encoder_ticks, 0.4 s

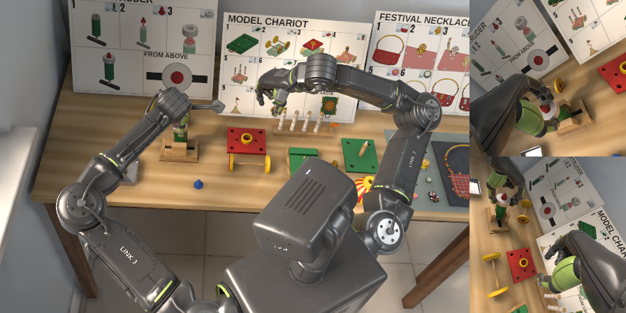R joints 116 53 -79 111 -90 88 -134, 448 -185 200, 0 1 -100, 97 26 0, 17, tips 15 25 124, 15 69 125, 6 44 74, -9 40 66, -21 39 59. L joints 110 25 -91 90 83 -69 44, 544 17 126, 0 -1 -100, -91 42 0, 35, tips 15 -21 125, 24 -70 126, 6 -73 126, -10 -40 66, -21 -39 59. Torso joints 222. Base. Camera -202 369 1132, 48 -35 -81, -49 -87 9
3367,2653,1154,3315,1029,3044,519,17,15,25,124,15,69,125,6,44,74,-9,40,66,-21,39,59,3297,2330,1010,3071,2994,1263,2554,35,15,-21,125,24,-70,126,6,-73,126,-10,-40,66,-21,-39,59,222,0,0,2048

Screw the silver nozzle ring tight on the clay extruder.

3367,2654,1154,3315,1029,3044,519,17,15,24,124,15,69,125,6,43,74,-10,40,66,-21,39,59,3250,2354,1061,3039,3077,1300,2305,16,18,-57,112,22,-53,120,6,-55,119,-10,-40,63,-20,-39,56,222,0,0,2048
